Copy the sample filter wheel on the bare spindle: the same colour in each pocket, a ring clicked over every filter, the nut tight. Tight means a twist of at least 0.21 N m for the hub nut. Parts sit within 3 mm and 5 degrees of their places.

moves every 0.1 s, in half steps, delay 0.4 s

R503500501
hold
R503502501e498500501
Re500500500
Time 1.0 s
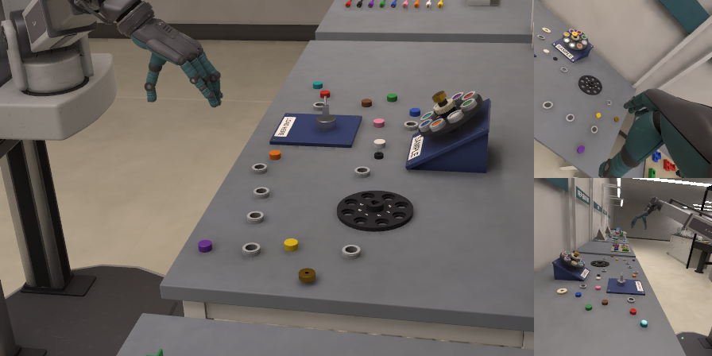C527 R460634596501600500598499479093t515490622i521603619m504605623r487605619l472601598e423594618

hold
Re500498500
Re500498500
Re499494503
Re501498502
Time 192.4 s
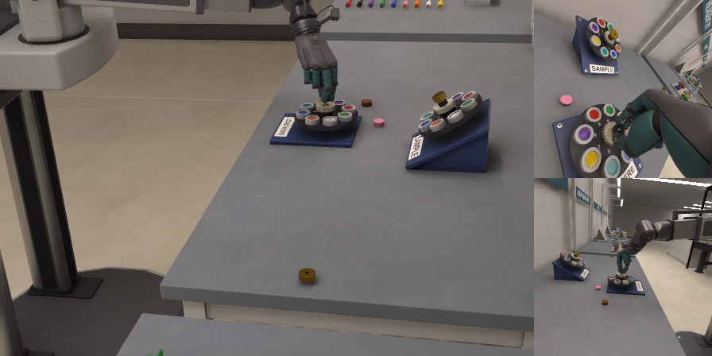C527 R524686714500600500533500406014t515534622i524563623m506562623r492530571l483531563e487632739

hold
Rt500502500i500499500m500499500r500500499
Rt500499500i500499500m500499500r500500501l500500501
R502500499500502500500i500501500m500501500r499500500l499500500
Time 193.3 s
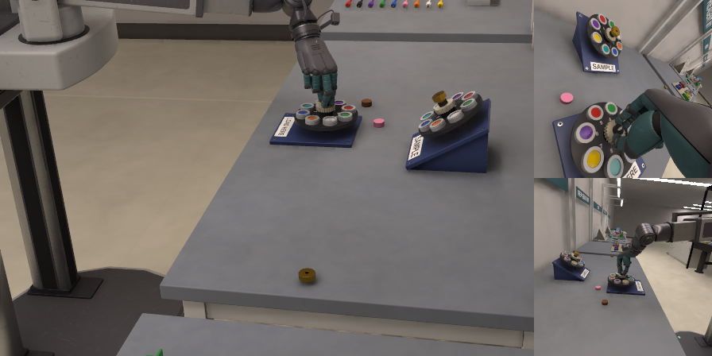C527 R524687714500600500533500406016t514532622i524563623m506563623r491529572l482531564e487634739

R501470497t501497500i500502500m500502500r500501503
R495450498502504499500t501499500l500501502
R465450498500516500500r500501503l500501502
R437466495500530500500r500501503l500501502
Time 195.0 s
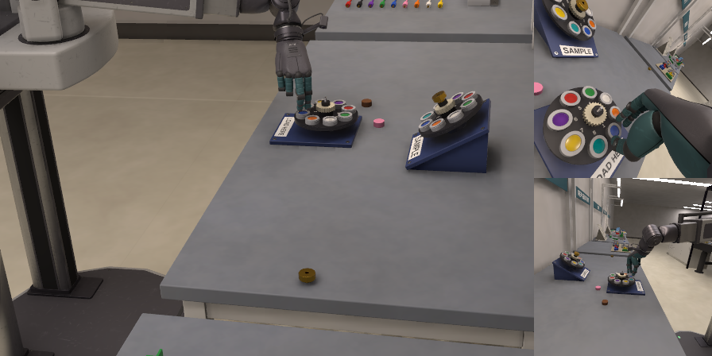C527 R511688713500600500511500401024t515528622i524567623m506567623r492532578l482532570e480635740

Rt500501500i500502501m500499500
hold
Rt501508498i499498500m500495499r500499498l501500499
Rt500499500i499500500m500499500r499500500l500500501
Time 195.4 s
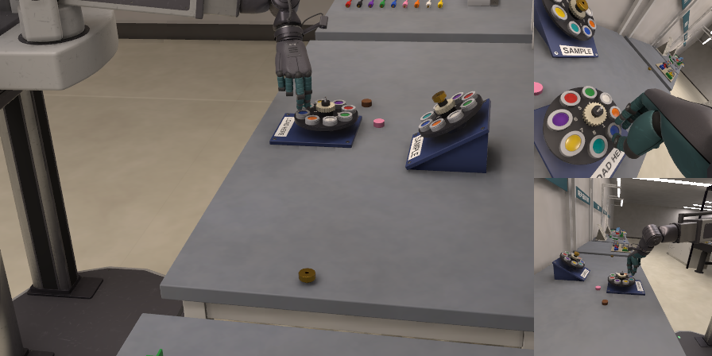C527 R511688713500600500511500401013t515533622i524561622m506562623r492532578l482532570e480635740

Rt500501500i500498500m500499500
R499502498t499495502i501500500m500502501r500500501
R501512497
R501520497
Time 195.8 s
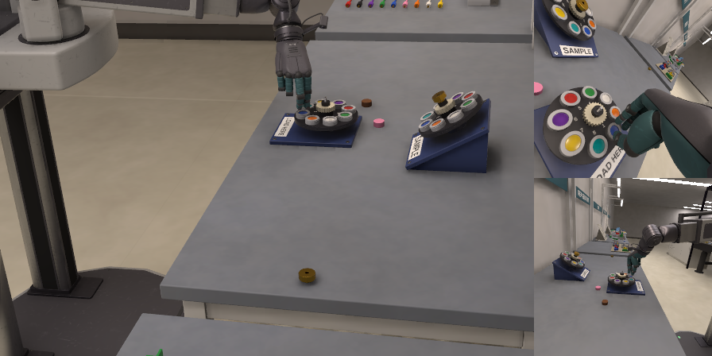C527 R511688713500600500511500401006t516539621i523561622m506558622r492531577l482532569e480635740

R501516496m500501500
R502506495
R502502493
R502500493
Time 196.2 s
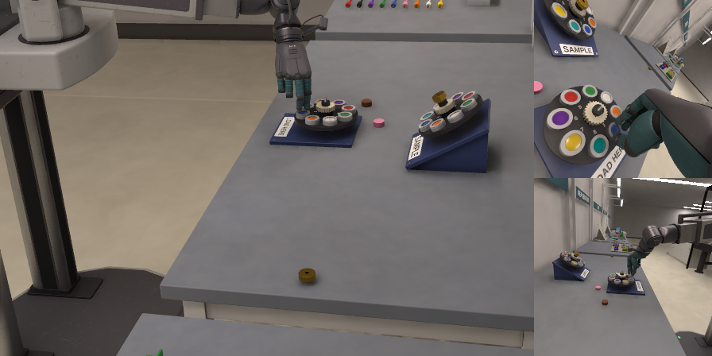C527 R511690713500600500511500401010t515535622i524560622m506560623r491531579l482532570e479635740

R501498496m500502501
R501492497m500502501
R502486499
R502482499
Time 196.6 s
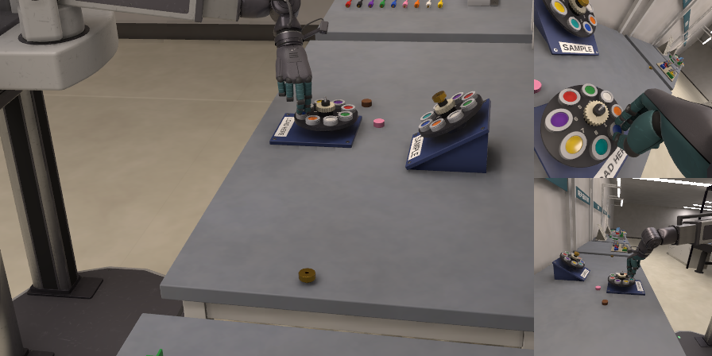C527 R511691712500600500511500401010t515535622i524560622m506559622r491531579l482532570e480637739

R502486499
Rm500499500
hold
hold
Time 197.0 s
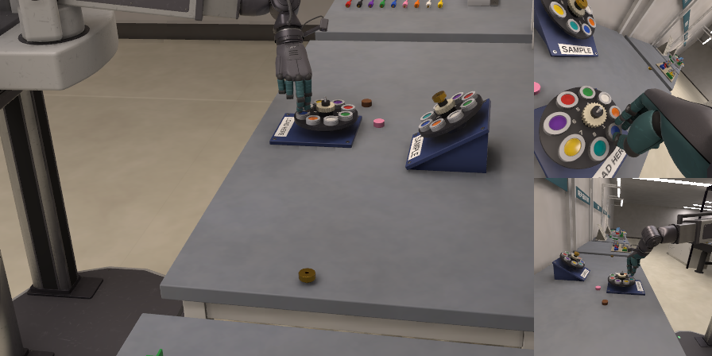C527 R511689712500600500511500401011t515535622i524560622m506561623r491531579l482532570e480636739

R499492467500498500500t500497500i500503501m500503500
R498482430500496500500t500494500i500507501m500507500
R499484396500492500500t500491500i500511501m500510500
R498492375500490500500t500490500i500512501m500510500
R497498363500488500500i500508500m500506500
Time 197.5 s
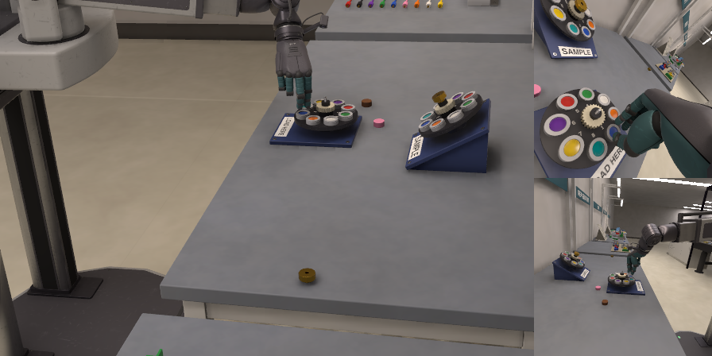C527 R511688712500600500511500401011t515535622i524560622m506560623r491531579l482532570e480634739

R497500363498488501500
R497500361497488499500i500499499
R497500361497488499500
R497500361497488499500
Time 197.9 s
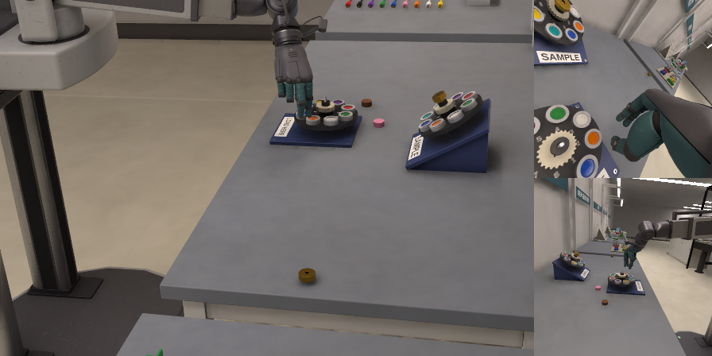C527 R510685693500600501516501401029t515526622i524571624m506570623r491531579l482532570e478632723

R497502363498488501500
R497502361498488501500
R497500361499488498500
R497500361499488498500
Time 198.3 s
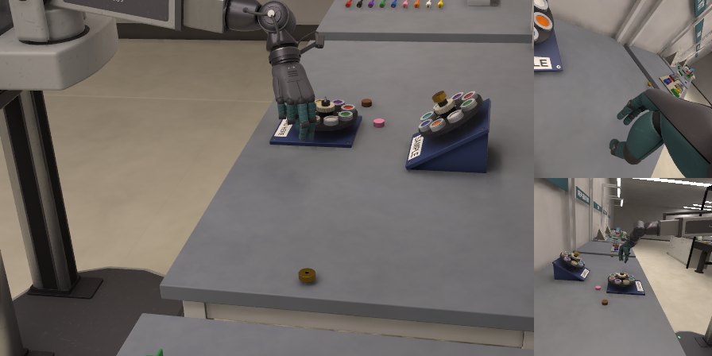C527 R510685664500600501525501403035t515522622i524573623m506572623r491531579l482532570e476632698

R497500361497488499500
R499500362497488499500
R499500362497488499500
R497500361498490501500
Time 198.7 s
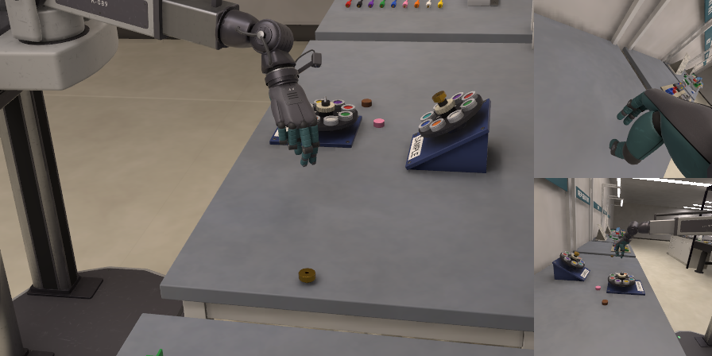C527 R509685635499600501534501406035t515522622i524572623m506572623r491531579l482532570e476632673

R497502363498490501500
R498504365499488498500
R499508373499488498500
R498522388497490499500
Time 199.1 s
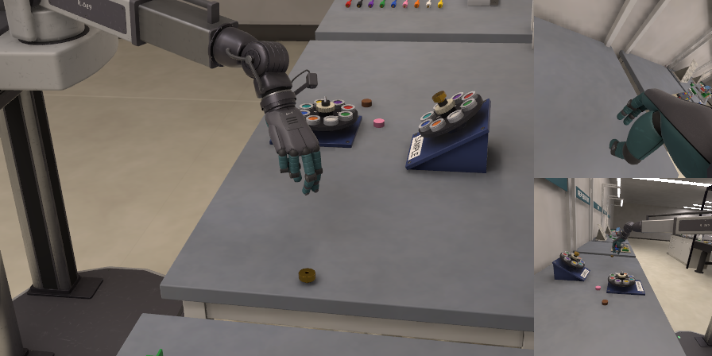C527 R508685606500600501542501409035t515522622i524572623m506572623r491531579l482532570e475632646

R498538407497492499500
R500550436
R502552463500498500500
R502534487
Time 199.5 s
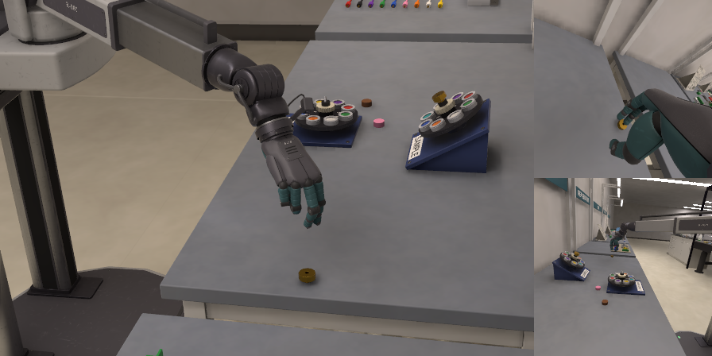C527 R507686578499600501550501413035t515522622i524572623m506572623r491531579l482532570e475633618

hold
hold
R501500502
hold
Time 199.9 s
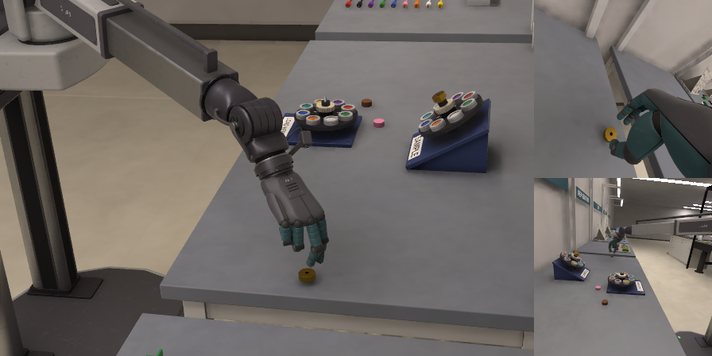C527 R507695563499600501553501415035t515522622i524572623m506572623r491531579l482532570e474642604

hold
R503500501
hold
hold
R501500502
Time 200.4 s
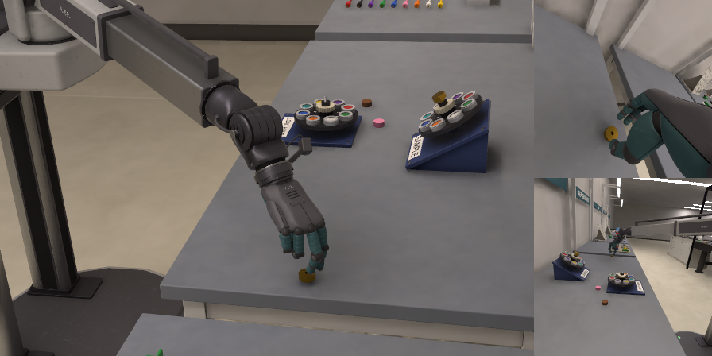C527 R507696562500600500553501415035t515522622i524572623m506572623r491531579l482532570e474643604

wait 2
R500510500
R498522501
R498528501
R501526502
R503518501497498499500
R503512501
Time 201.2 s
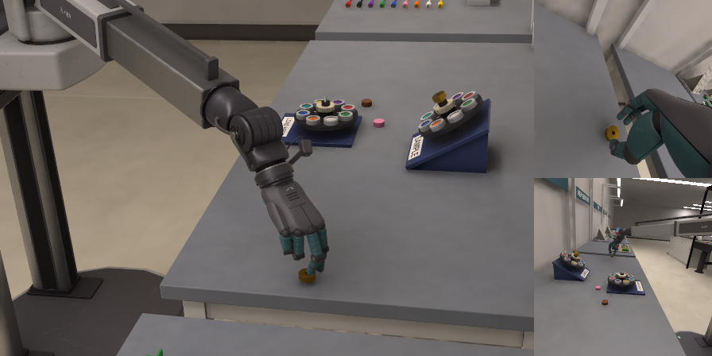C527 R507698563500600500553501415035t515522622i524572623m506572623r491531579l482532570e474644604

R500508500500500500500
hold
hold
hold
